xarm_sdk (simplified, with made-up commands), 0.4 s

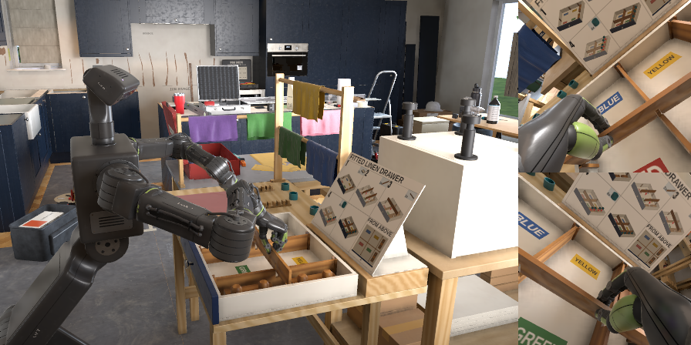R 471 -177 104, 0 0 -100, 100 -7 0, 2, tips 14 36 124, 23 53 126, 8 53 125, -10 43 55, -22 42 50. L 485 69 105, 0 0 -100, -100 7 0, 2, tips 13 -38 124, 19 -55 126, 7 -55 125, -10 -43 56, -22 -41 51. Base. Camera -45 -1328 717, 36 89 -28, 93 -38 0
right.set_servo_cartesian([470.8, -176.6, 104.1, -179.9, 0.0, 85.9])
right.set_gripper_position(16)
right.move_thumb(14.2, 36.5, 124.3)
right.move_index(23.3, 53.0, 125.7)
right.move_middle(8.1, 53.5, 124.9)
right.move_ring(-9.9, 43.0, 55.5)
right.move_little(-22.0, 41.8, 50.4)
left.set_servo_cartesian([485.3, 68.7, 104.6, 179.8, 0.2, -94.3])
left.set_gripper_position(16)
left.move_thumb(13.5, -38.1, 124.0)
left.move_index(19.2, -54.8, 125.5)
left.move_middle(6.8, -55.0, 124.6)
left.move_ring(-9.9, -42.8, 56.0)
left.move_little(-21.7, -41.5, 51.0)
base.move(0.0, 0.0, 0.0)

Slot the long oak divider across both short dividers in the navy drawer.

right.set_servo_cartesian([471.0, -176.3, 97.6, -180.0, 0.0, 86.0])
right.set_gripper_position(0)
right.move_thumb(18.4, 69.4, 108.4)
right.move_index(18.5, 31.9, 114.8)
right.move_middle(5.7, 42.3, 118.9)
right.move_ring(-10.0, 43.2, 55.1)
right.move_little(-21.6, 41.8, 50.4)
left.set_servo_cartesian([485.5, 69.0, 98.9, 179.8, 0.2, -94.2])
left.set_gripper_position(0)
left.move_thumb(18.8, -70.7, 107.2)
left.move_index(19.7, -35.9, 116.7)
left.move_middle(5.0, -40.1, 116.7)
left.move_ring(-10.0, -43.0, 55.8)
left.move_little(-21.0, -40.6, 51.8)
base.move(-0.1, 0.0, 0.0)
